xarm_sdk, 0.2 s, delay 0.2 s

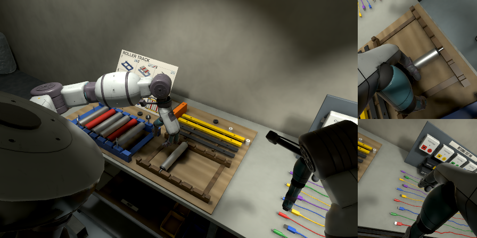R 635 -256 320, 0 0 -100, 100 0 0, 119, tips 21 -14 152, 30 130 154, 6 130 155. L 646 304 110, -9 39 -92, -21 89 40, 42, tips 22 -27 153, 30 -89 155, 6 -89 154. Base. Camera 128 -288 795, 59 55 -59, 72 -70 6
right.set_servo_cartesian([634.8, -256.0, 320.1, 180.0, 0.1, 90.0])
right.set_gripper_position(850)
right.move_thumb(21.3, -13.6, 151.9)
right.move_index(29.9, 129.6, 153.6)
right.move_middle(5.8, 130.2, 154.5)
left.set_servo_cartesian([646.1, 304.0, 110.3, 156.3, 0.1, -166.6])
left.set_gripper_position(297)
left.move_thumb(21.5, -26.8, 153.0)
left.move_index(30.0, -88.5, 154.8)
left.move_middle(5.5, -89.1, 154.5)
base.move(0.0, 0.0, 0.0)

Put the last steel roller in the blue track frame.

right.set_servo_cartesian([635.2, -256.3, 319.8, 180.0, 0.0, 90.0])
right.move_thumb(21.2, -13.5, 151.9)
left.set_servo_cartesian([668.0, 229.9, 93.3, 156.2, 0.1, -166.1])
left.set_gripper_position(300)
left.move_thumb(21.5, -27.0, 153.0)
left.move_index(29.9, -88.0, 154.8)
left.move_middle(5.5, -89.9, 154.4)
base.move(0.0, 0.1, 0.0)
